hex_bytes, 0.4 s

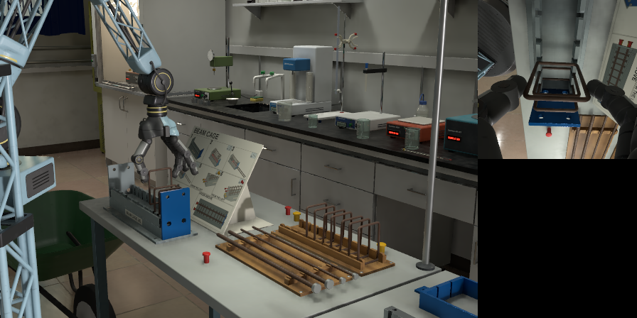R -241 447 1738, 1 100 -2, 83 0 56, 76, tips 0 -51 176, 30 103 173, 0 48 178, -30 103 173. Base. Camera 621, 0 23 97, 100 0 0

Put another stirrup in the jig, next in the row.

80E8039B18017C07EF99D8007E87FC8008447D580080E8018008427D7800800800
